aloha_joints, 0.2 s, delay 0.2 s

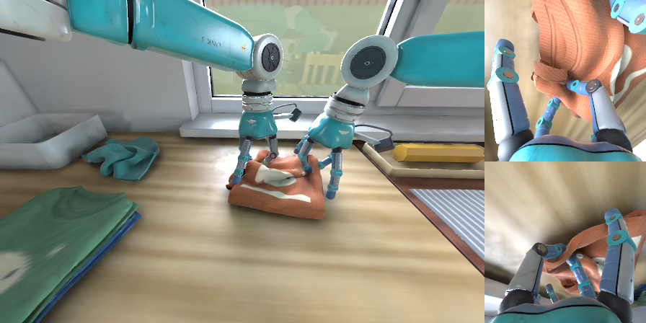R joints 59 42 -64 92 74 -77 -43, 477 -156 27, 1 18 -98, -18 97 17, 0, tips 0 -8 122, 76 0 122, 0 6 118, -76 0 122. L joints 84 2 -85 41 -84 76 -69, 499 -36 27, -11 -5 -99, -52 -85 10, 9, tips 0 12 122, 87 0 115, 0 -10 122, -90 0 114. Torso joints 399. Base. Head 0 35. Camera 165 0 267, 82 0 -58, 0 -100 0
[1.458, 0.043, -1.489, 0.719, -1.463, 1.321, -1.201, 0.07, 0.000, 0.012, 0.122, 0.087, 0.000, 0.115, 0.000, -0.010, 0.122, -0.090, 0.000, 0.114, 1.027, 0.731, -1.114, 1.602, 1.285, -1.336, -0.746, 0.00, 0.000, -0.008, 0.122, 0.076, 0.000, 0.122, 0.000, 0.006, 0.118, -0.076, 0.000, 0.122, 0.399, 0.000, 0.000, 0.000, 0.002, 0.612]

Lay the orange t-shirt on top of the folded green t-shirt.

[1.459, 0.046, -1.495, 0.722, -1.470, 1.321, -1.198, 0.22, 0.000, 0.023, 0.123, 0.096, 0.000, 0.108, 0.000, -0.019, 0.123, -0.096, 0.000, 0.109, 1.027, 0.732, -1.114, 1.602, 1.285, -1.335, -0.746, 0.00, 0.000, 0.010, 0.109, 0.076, 0.000, 0.122, 0.000, -0.015, 0.104, -0.076, 0.000, 0.122, 0.399, 0.000, 0.000, 0.000, 0.002, 0.614]
